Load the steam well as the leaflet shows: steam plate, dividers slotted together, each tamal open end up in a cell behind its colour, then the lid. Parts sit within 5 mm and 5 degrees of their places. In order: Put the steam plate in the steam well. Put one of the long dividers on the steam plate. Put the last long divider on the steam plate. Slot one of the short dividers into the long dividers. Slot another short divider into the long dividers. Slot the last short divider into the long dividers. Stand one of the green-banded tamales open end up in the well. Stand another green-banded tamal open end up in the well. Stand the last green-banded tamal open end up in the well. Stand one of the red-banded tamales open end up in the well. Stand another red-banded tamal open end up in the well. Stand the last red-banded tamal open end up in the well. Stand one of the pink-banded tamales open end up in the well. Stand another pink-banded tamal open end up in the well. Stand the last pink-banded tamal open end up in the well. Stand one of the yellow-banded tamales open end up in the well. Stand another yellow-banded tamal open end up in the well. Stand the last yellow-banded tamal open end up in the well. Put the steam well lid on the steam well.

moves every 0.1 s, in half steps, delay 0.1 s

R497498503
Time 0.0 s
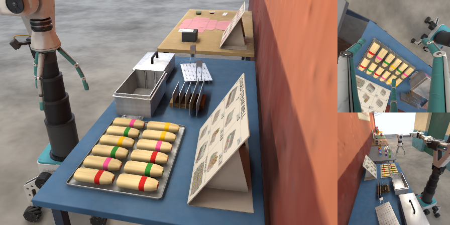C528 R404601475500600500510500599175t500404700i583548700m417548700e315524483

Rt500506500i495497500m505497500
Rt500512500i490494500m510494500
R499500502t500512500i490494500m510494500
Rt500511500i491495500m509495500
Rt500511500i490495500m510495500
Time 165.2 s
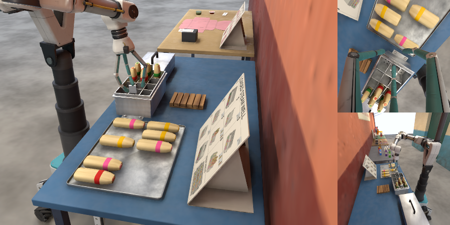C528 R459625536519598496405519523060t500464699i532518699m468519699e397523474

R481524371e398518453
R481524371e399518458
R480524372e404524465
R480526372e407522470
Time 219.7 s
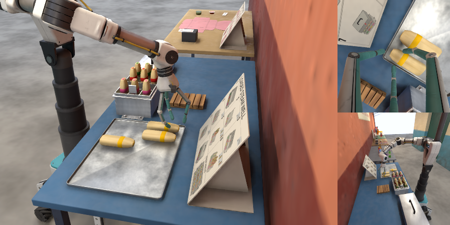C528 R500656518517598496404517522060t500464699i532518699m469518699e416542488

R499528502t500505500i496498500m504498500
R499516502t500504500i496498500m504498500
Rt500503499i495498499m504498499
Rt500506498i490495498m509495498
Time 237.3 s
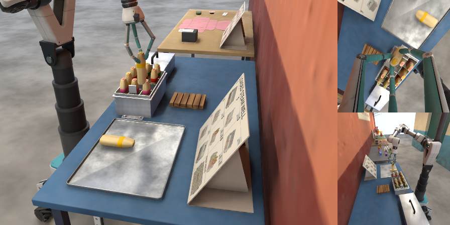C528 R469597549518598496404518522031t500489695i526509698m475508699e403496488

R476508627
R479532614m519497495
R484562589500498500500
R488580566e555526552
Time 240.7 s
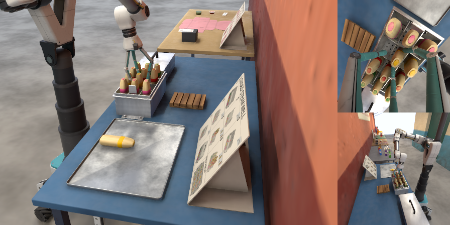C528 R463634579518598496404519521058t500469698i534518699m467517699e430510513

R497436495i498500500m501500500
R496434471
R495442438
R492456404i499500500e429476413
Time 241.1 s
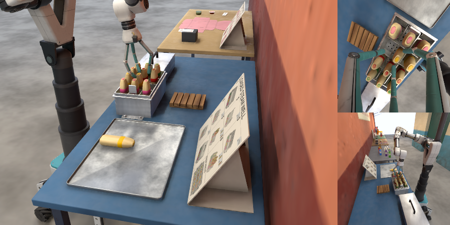C528 R463624578519598496404519521060t500464699i532518699m468518700e426505510

R491472379e417488400
R490490367e413500399
R489506362499502502500e410514399
R489520365e414524410
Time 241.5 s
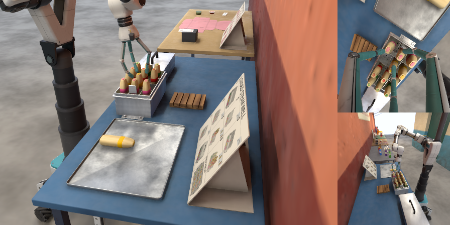C528 R462619559519598496404519521060t500464699i532518699m468518700e413501495

R490528367e412546409
R490538370499500502500e411566411
R489546372e408582414
R490556373e411582426
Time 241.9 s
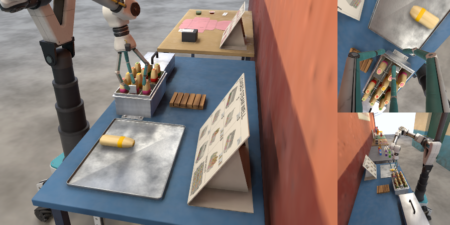C528 R460623536518598496404518522060t500464699i532518699m468518700e398508479

R490560376
R492566380e425576452
R491570384e426574458
R491576390
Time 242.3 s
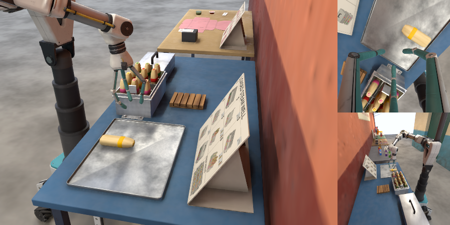C528 R459633515517598496404518522060t500464699i532518699m468518700e385520468

R491574397499500502500
R494560421
R494542445
R498524472
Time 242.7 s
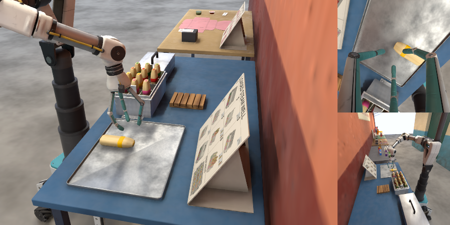C528 R457646497516599496404517522060t500464699i532518699m468518700e376531464

hold
hold
hold
hold
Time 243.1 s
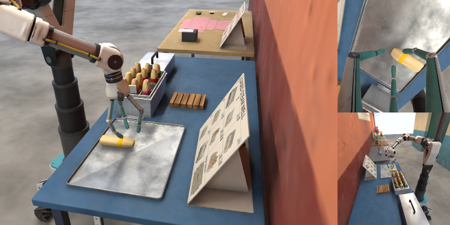C528 R457649493516599496404517522060t500464699i532518699m468518700e375533464

R499504504
R497514503
R496530505501500498500
R496542505
R496548505
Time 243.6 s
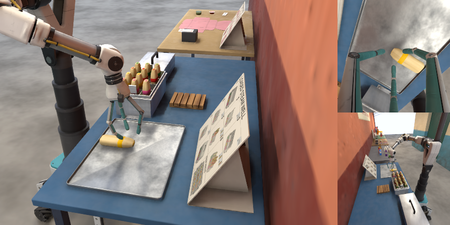C528 R457651493517599496404517522060t500464699i532518699m468518700e376534464

R497548503t500503500i498499500m503499500
R500540503t500505500i496497500m505498500
R499528502t500505500m505497500e510510503
R500514503t500503500i496498500m501499500e504502501
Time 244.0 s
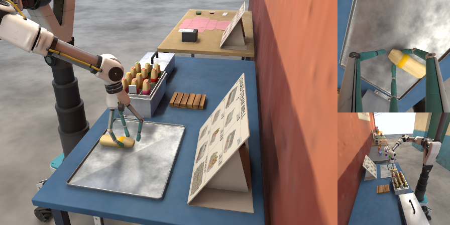C528 R457660493517598497404517522055t500467699i530517699m471517700e377538464

Rt500502499i496498499m505498499e500502500
Rt500506498i490496497m510495497
Rt500506498i490495497m511495497
Ri490496498
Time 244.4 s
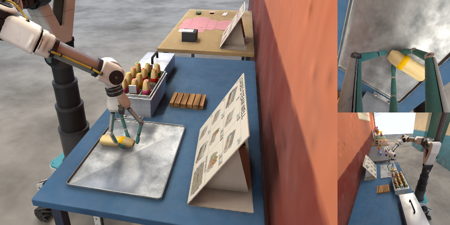C528 R457662493517598497404517522047t500472698i528514699m473514699e379538465

hold
Rt500495502i498502501m501502501
Rm501503501
Ri497503501m502503501
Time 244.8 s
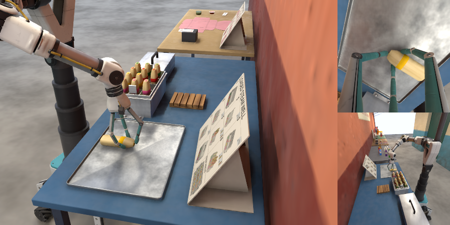C528 R457662493517598497404518522047t500473699i528514699m472514699e379539465

R497496503i496502500m503502500
R497482503i495501500m504501500
R497466503
R500446503i495500500m505500499
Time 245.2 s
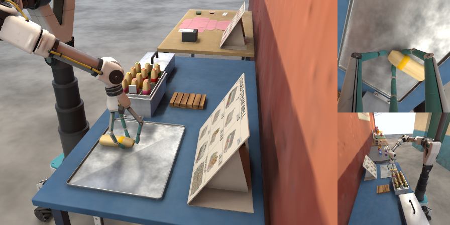C528 R456661493517598497404517522050t500471699i528516700m472516700e378538465

R499434504i495499499
R490428505i494498499m506498499
R475426508m506498499
R453432512e447466489
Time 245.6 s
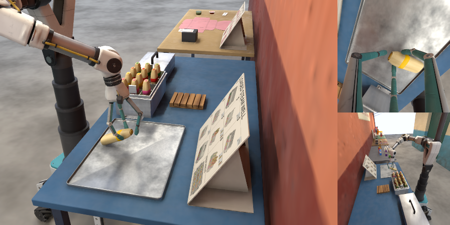C528 R456650493517598496404518522049t500471699i527516700m472516700e375534463

R432440518i493498498m507498498e428484486
R421456522m507498498e418502485
R418470522i493498498
R426484519m507498498
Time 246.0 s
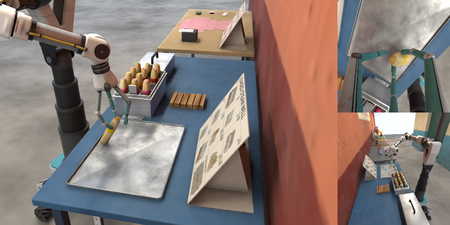C528 R445641496518598496404518522048t500471699i527515700m473515700e364530461

R440492515t500502500i496499499m504500499
R464498511t500504500i499500500m501501500
Rt500504500m501501500
Rt500504500i499501500m501501500
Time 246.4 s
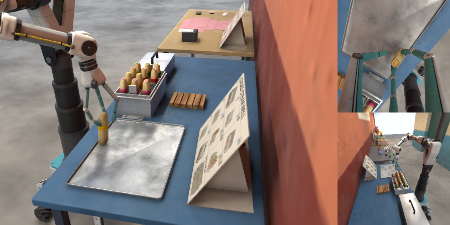C528 R436640498518598496404518522046t500475699i527515700m472515699e354532460

Rt500504500m501501500
Rt500502499i495498499m505498499
Rt500505499i489495498m510495498
Rt500505498i488494497m512494497
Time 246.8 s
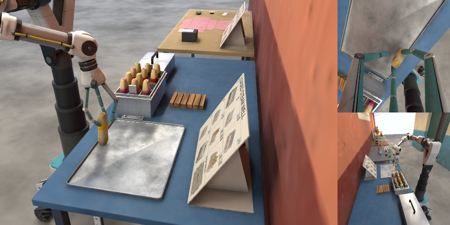C528 R436640498517598497404518522042t500479698i527513699m472514699e354532460

hold
Rm511497498
hold
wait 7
R499484502t500501500i487497497m513496497
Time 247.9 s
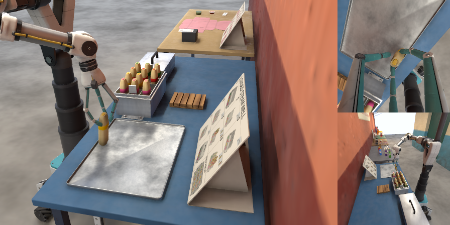C528 R436640498517598497404518522037t500483697i526511699m473512699e354532460

R500468503t500506498i481493495m519493495
R504452511t500506498i480493495
R509442523m519494495
R521432547e523470504
